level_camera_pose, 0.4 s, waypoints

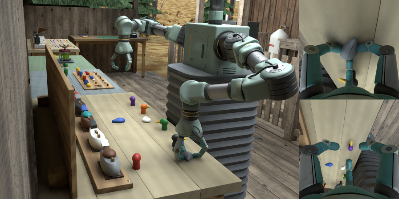R -131 323 1682, 1 100 -1, 100 -1 5, 54, tips 0 -34 135, 30 17 136, -30 18 137. L 152 507 1014, 0 100 1, -71 0 -70, 38, tips 0 29 133, 24 -13 132, -23 -12 132. Base. Camera 507, 1 28 96, 100 -4 0
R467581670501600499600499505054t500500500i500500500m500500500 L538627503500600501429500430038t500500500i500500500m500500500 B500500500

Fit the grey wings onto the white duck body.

Ri500501500 L538625503500600501429500430023t500490495i485509492m515507493
